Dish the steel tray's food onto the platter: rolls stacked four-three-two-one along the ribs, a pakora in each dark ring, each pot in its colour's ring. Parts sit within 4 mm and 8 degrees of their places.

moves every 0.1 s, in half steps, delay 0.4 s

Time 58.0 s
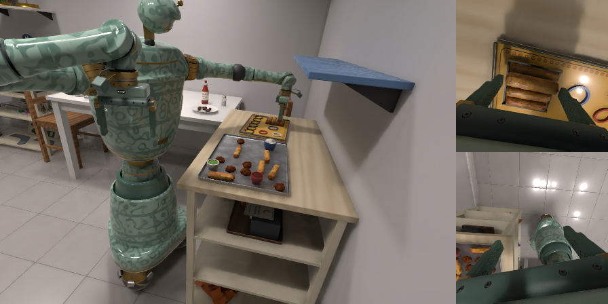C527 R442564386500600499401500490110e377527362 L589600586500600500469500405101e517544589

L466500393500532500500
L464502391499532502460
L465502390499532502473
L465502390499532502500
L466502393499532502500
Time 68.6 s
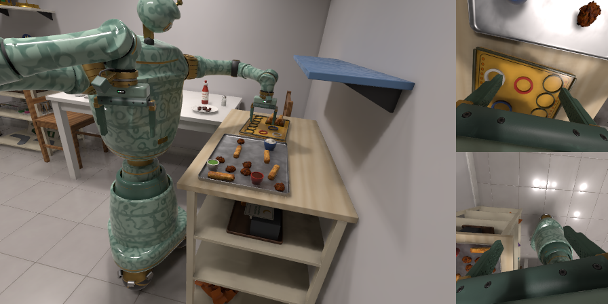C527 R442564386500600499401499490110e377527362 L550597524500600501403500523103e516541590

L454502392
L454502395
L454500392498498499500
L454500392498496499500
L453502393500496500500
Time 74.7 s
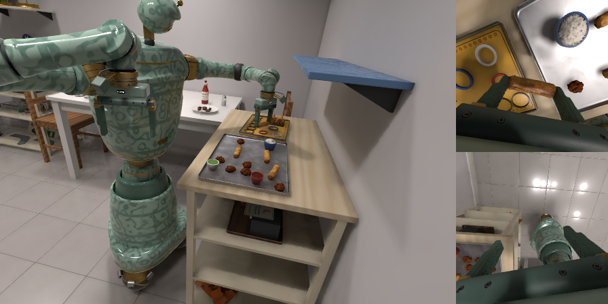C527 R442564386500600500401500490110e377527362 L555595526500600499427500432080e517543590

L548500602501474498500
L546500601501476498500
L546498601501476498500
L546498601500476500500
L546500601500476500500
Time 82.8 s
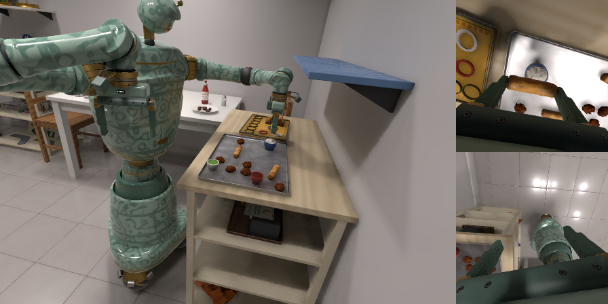C527 R442564386500600500401500490110e377527362 L562591501500600499483499401085e529545565

L531504610500504500500
L531504610500504500500
L529504608500504500500
L530504607501504498497
L529502608501504498508
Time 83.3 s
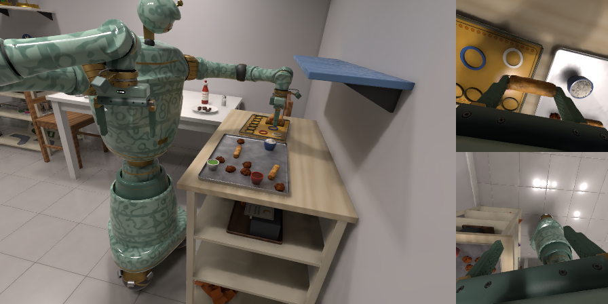C527 R442564386500600500401500490110e377527362 L570593530500600500479499402082e521543583

L531504610500506500500
L529504608
L529504608503504500500
L528504606501504498500
L528504603501504498500
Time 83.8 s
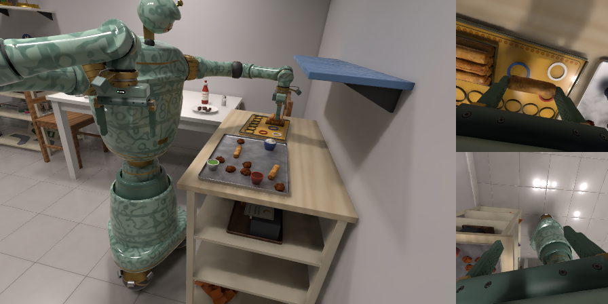C527 R442564386500600500401500490110e377527362 L578594558500600499474499403081e515542592

L523502582501504498500
L517500556
L509498526
L501498508
L499498502500500500500
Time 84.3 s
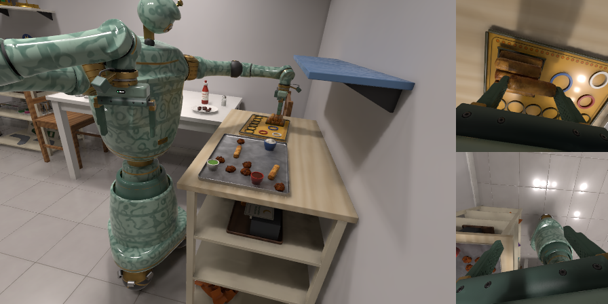C527 R442564386500600499401500490110e377527362 L586595586500600500471500404081e514541593

hold
hold
L501506498
L501514498
L501516498
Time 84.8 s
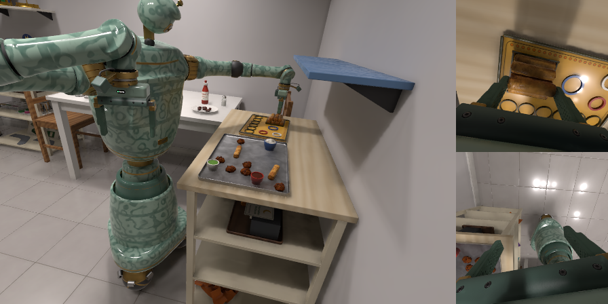C527 R442564386500600499401500490110e377527362 L586595588500600500470500404081e514541593

L500514500
L498512499
L498510499500500500521
hold
hold
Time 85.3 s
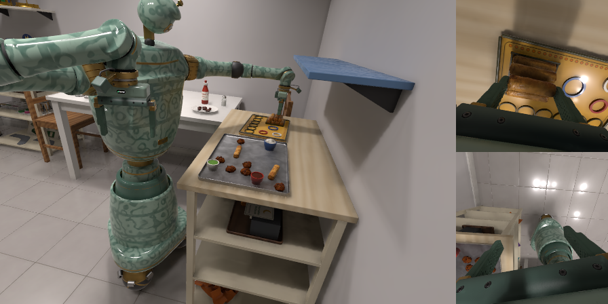C527 R442564386500600499401500490110e377527362 L587599588500600500471500404081e515542592

hold
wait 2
L499480502
L496460495
L480454466
L461462434
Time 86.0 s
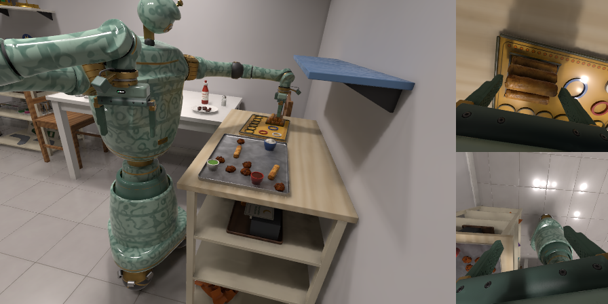C527 R442564386500600499401500490110e377527362 L587600588500600500471500404102e515543592

L449480413500498500500
L443498404
L443510401499496502500
L444512399
L442512398
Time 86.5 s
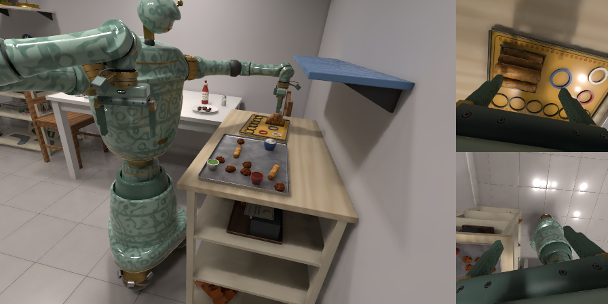C527 R442564386500600499401500490110e377527362 L579591574501600500471500404102e511540596

L441510400499498502500
L441510400
L444512399500498500500
L442512398500498500500
L442510398499498502500e531506463
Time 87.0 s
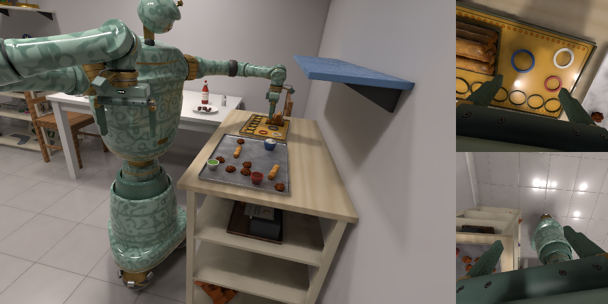C527 R442564386500600499401499490110e377527362 L564594548500600500473500404102e510542597

L443510401499498502500e534510455
L444510402499498502500
L443510401499498502500
L444510402500498500500
L444510402500498500500
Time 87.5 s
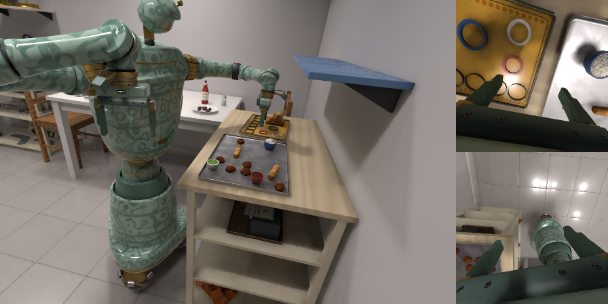C527 R442564386500600499401500490110e377527362 L551597525500600500475500403102e517544588

L443510401498498499500
L443510401
L444510402499498502500
L446512403499496502500
L448518410
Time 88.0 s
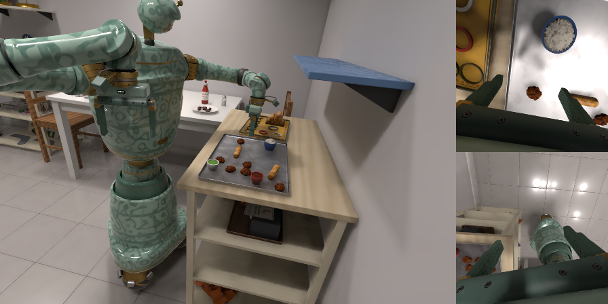C527 R442564386500600499401499490110e377527362 L535600496500600500477500403102e527550570

L460524432
L476526458
L489516480498500499500
L496506495
hold
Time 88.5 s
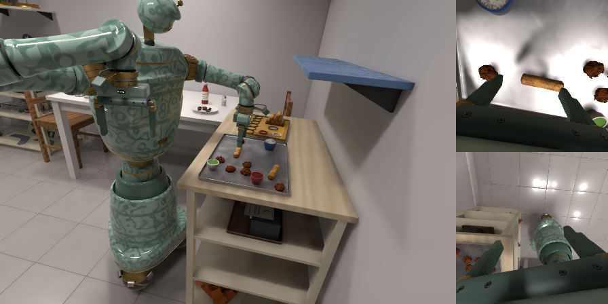C527 R442564386500600499401500490110e377527362 L523604476500600500479500402102e531556547

hold
hold
hold
L498510499
L498524499
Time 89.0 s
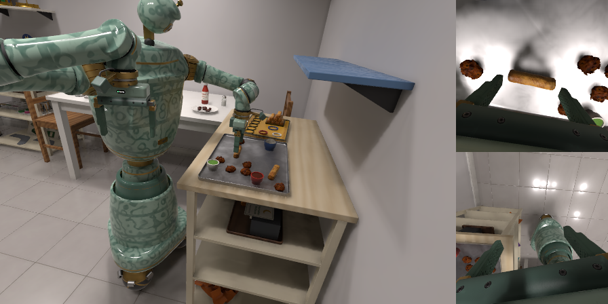C527 R442564386500600500401500490110e377527362 L522606473500600500479500402102e530557544

L498534499
L500534500500500500497
L497524500500500500496
L500510500
L500502500500500500497
hold
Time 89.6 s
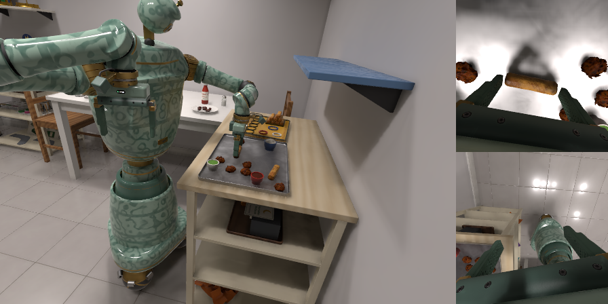C527 R442564386500600500401500490110e377527362 L522612473500600500479500402099e530561544

L499500502500500500497
hold
hold
L500498500500500500497
L500496500
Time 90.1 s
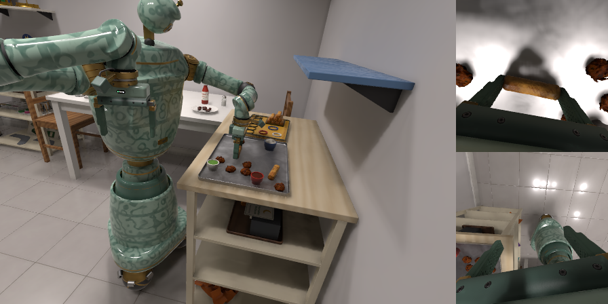C527 R442564386500600500401500490110e377527362 L522614473500600500479500402093e529561544

L499478502
L503458507500500500497
L516446533
L530448565500502500500
L543460589500502500497
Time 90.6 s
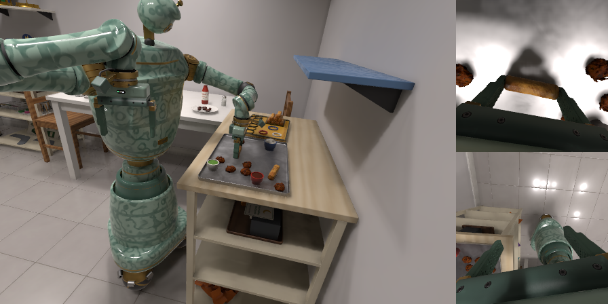C527 R442564386500600500401500490110e377527362 L522611473500600500479500402089e530561544

L549474598500502500500
L551482602
L551484602502502501500
L551484602502502501497
L551482602500502500496
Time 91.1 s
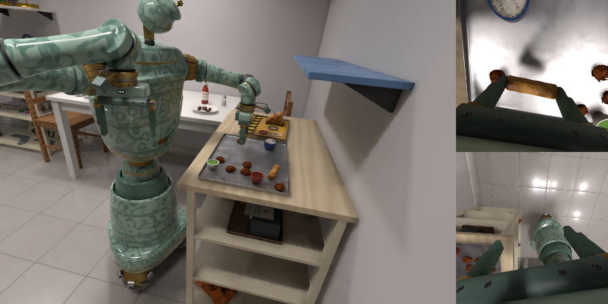C527 R442564386500600500401500490110e377527362 L531601492500600499478500402086e529552561

L550484603500502500500
L550484603
L551484602501502498500
L549484601
L551484602500502500497
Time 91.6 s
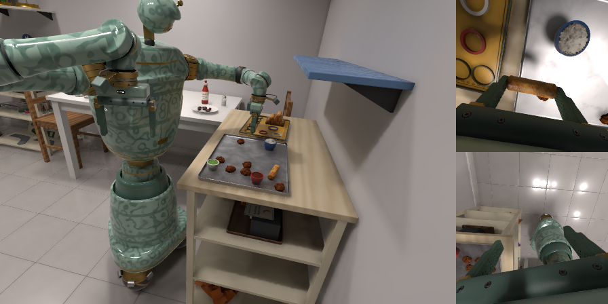C527 R442564386500600500401500490110e377527362 L545597519499600499476499403083e520546584

L550484603500502500496
L551484602501502498508
L551484602503502500500
L549484601502502501508
L551484602500502500500
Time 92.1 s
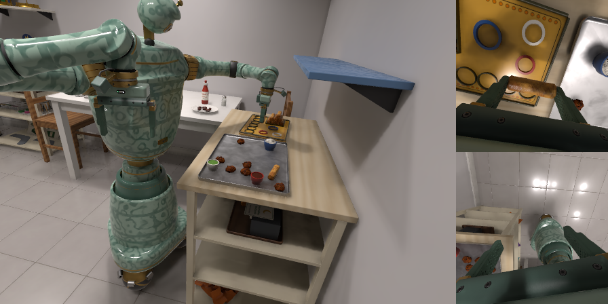C527 R442564386500600500401500490110e377527362 L558593545500600499474499403080e510541597

L551484602501502498500
L551484602501502498500
L550490599501502498500
L548500592501502498500
L535516569
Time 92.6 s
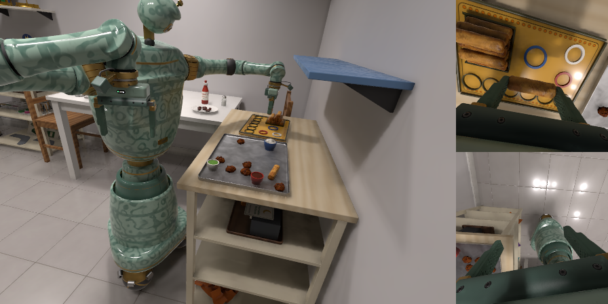C527 R442564386500600500401500490110e377527362 L570589569499600499473499404080e506540601

L521526539
L508520516
L503508502
L500500500
hold
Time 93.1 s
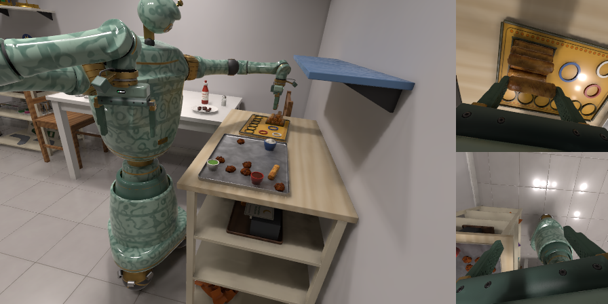C527 R442564386500600499401500490110e377527362 L580591590500600499471499404080e509540599

L500500500
L498510499
L498522499
L498532499
L500532500
L500524500500502500500
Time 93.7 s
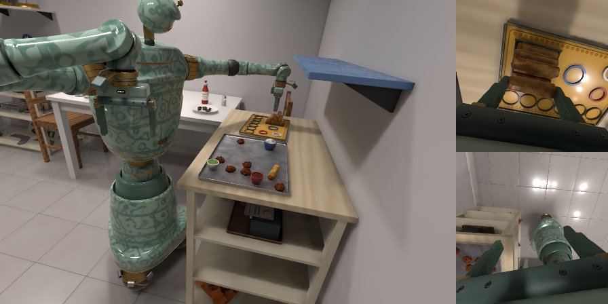C527 R442564386500600499401500490110e377527362 L580593590500600500471500404080e509541598

L500514500500502500522
hold
hold
hold
hold
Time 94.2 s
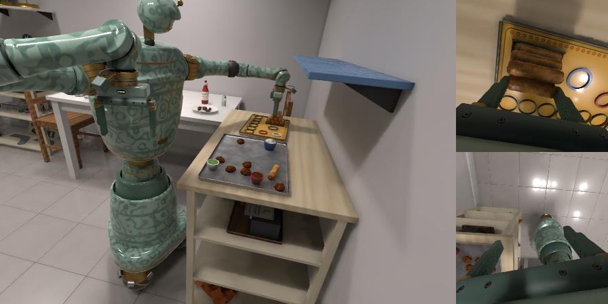C527 R442564386500600499401500490110e377527362 L580600590500600500470500404091e509542598

hold
L498478499
L497458493
L492452460
L486462422500502500500
L483480395
L482496387500502500500
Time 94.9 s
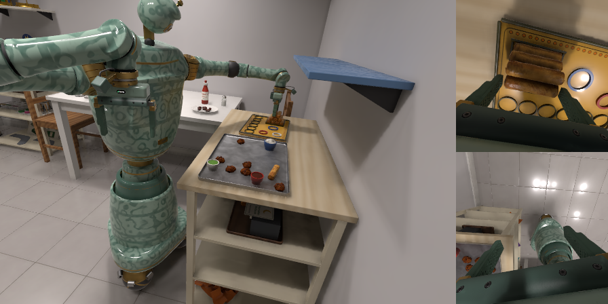C527 R442564386500600499401500490110e377527362 L580597589500600500470500404102e509541598

L478504385500504500500e523502477
L480506386e528502471
L480506386
L480508386499502502500
L480508386499504502500
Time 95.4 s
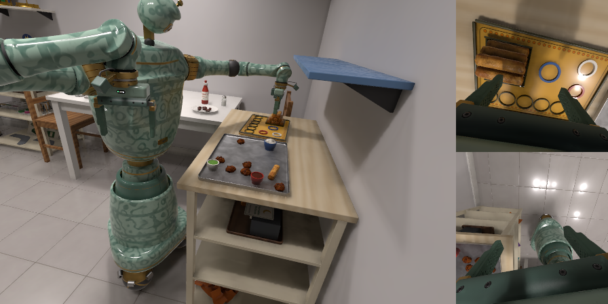C527 R442564386500600499401500490110e377527362 L576592564500600501469501405102e512541596

L481506384
L480506386498504499500
L480506386
L480506386500504500500
L478506385
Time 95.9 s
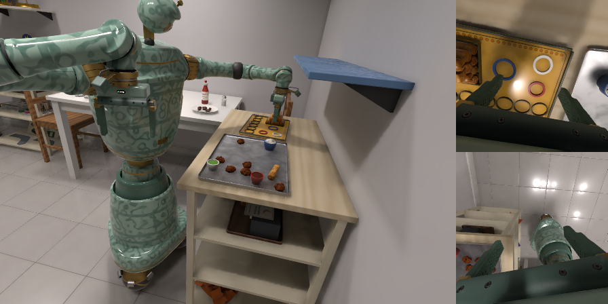C527 R442564386500600499401499490110e377527362 L571594534500600500467500406102e520544584

L482506387500502500500
L480506386498504499500
L480506386
L480506386
L480506386500502500500
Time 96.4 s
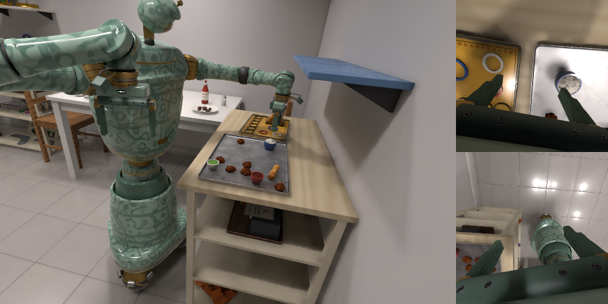C527 R442564386500600499401500490110e377527362 L567596507500600501464501407102e529547565

L480506386500504500500
L480506386498504499500
L482504387498504499500
L482504387
L480506386498504499500
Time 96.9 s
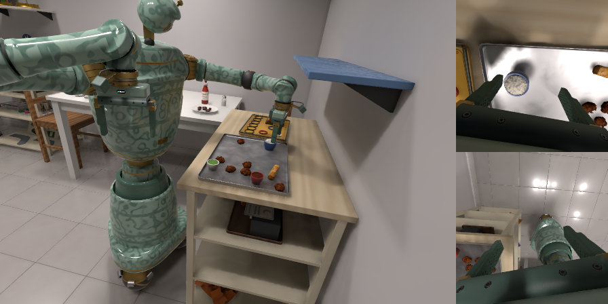C527 R442564386500600499401500490110e377527362 L562597477500600501462500408102e532548540

L481514389
L483520395
L489530426498502499500
L493534458
L499524484
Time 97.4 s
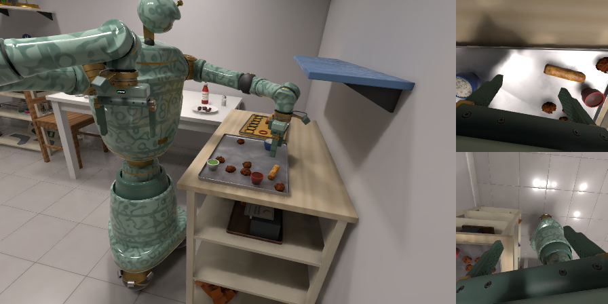C527 R442564386500600499401499490110e377527362 L556599447499600500459500409102e525547509

hold
hold
hold
L504506508
L506516512
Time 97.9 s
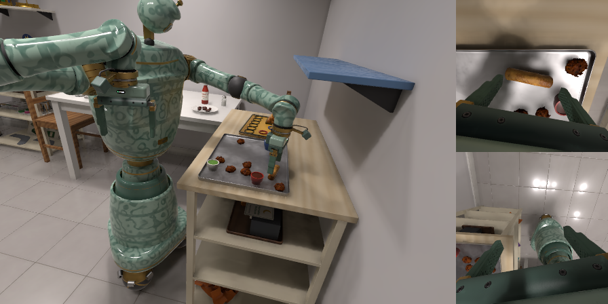C527 R442564386500600499401500490110e377527362 L554606434499600500458500409102e516548495

L505530511
L500538503500500500497
L498530499
L498514499501500498497
hold
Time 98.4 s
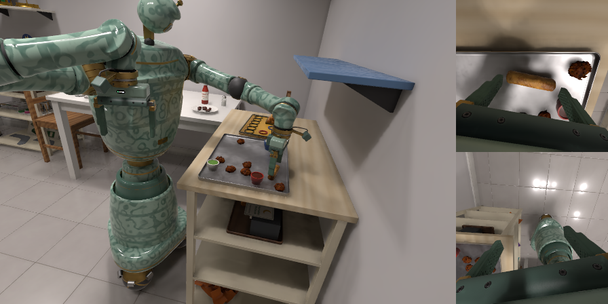C527 R442564386500600500401500490110e377527362 L555609435500600500458500409102e517550496

L499498502500500500497
hold
L500498500
L500498500500500500497
hold
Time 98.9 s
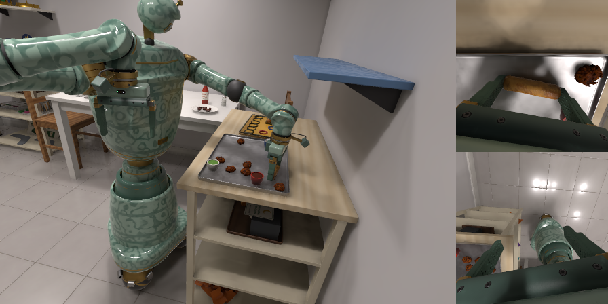C527 R442564386500600500401500490110e377527362 L555614435500600500458500409094e515552495

L499496502
L500478503500500500497
L501454508
L504428525
L508414547500498500497
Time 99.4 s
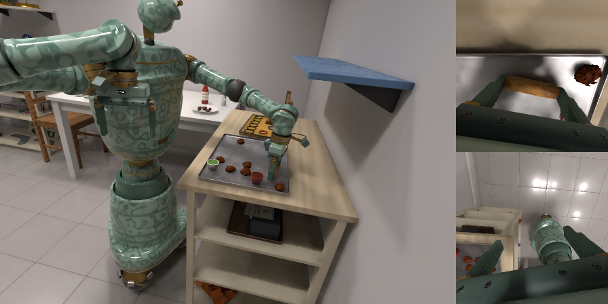C527 R442564386500600500401500490110e377527362 L555613435500600500458500409090e515552495

L513422575e552476593
L515440596500498500500
L519462609500498500497
L522476615500496503500
L519490619500496503500
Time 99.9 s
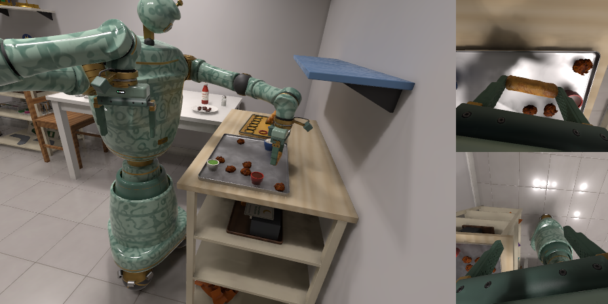C527 R442564386500600500401500490110e377527362 L557597444500600500459500409086e525545509

L520496617
L520498617502498501497
L522498618502496501496
L519498619500496500508
L519498616
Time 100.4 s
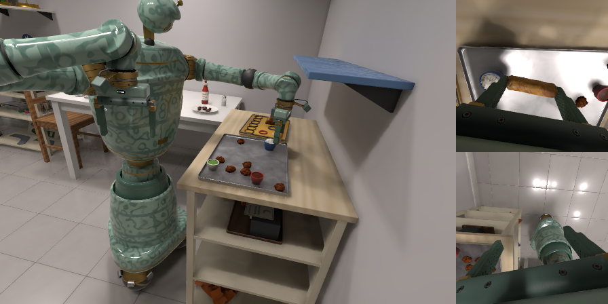C527 R442564386500600500401500490110e377527362 L563591476500600500461500408084e532544538

L520498617502498501508
L520498617502496501500
L520498617
L520498617500498500500
L520498614500496500500
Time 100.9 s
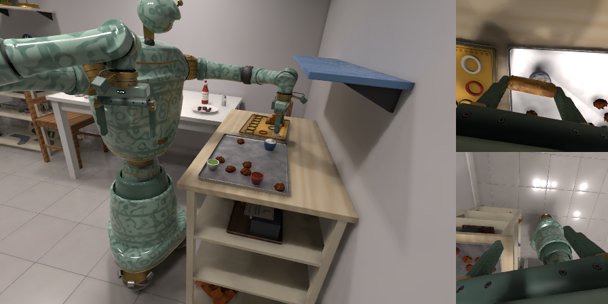C527 R442564386500600500401500490110e377527362 L568591506500600500463500407081e529543564

L520498614
L520498617
L520498617502498501500
L520498614500496500500
L520498614500496500500
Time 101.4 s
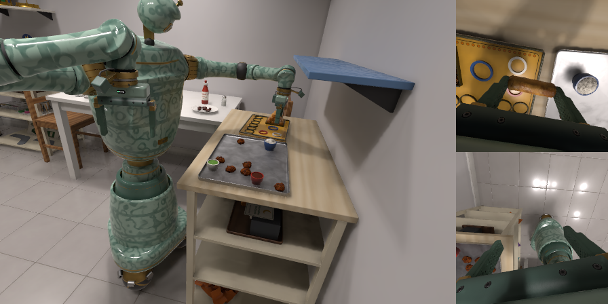C527 R442564386500600500401500490110e377527362 L573591533500600500466500406081e521541583

L520498614
L520498614503496500500
L520498614501496498500
L521498610
L517498588500498500500
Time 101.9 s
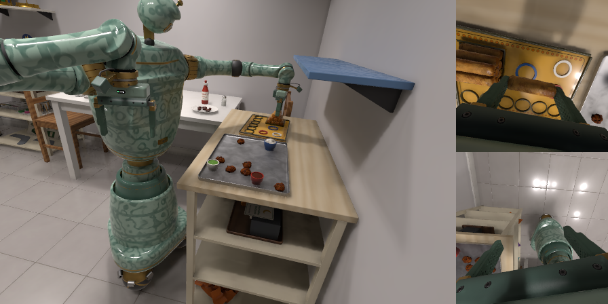C527 R442564386500600500401500490110e377527362 L579590563500600499468499405081e514540593

L511498561
L505498531
hold
hold
hold
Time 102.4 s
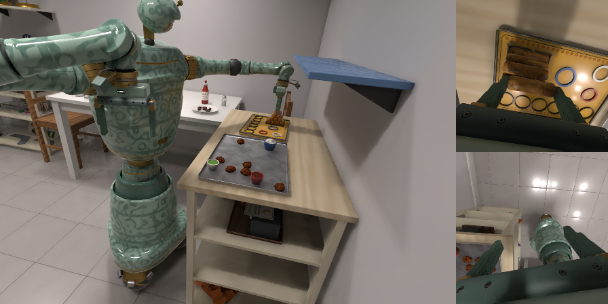C527 R442564386500600500401500490110e377527362 L583590589500600499470499405081e512539596

hold
L498504499
L498512499
L498516499
L500516500
L500512500
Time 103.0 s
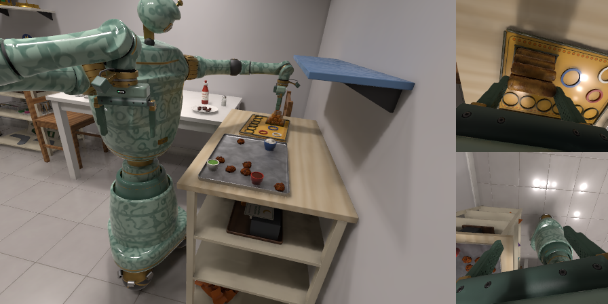C527 R442564386500600499401500490110e377527362 L583590589500600500470500405081e512539595

L500508500500500500521
hold
hold
L499500502
hold
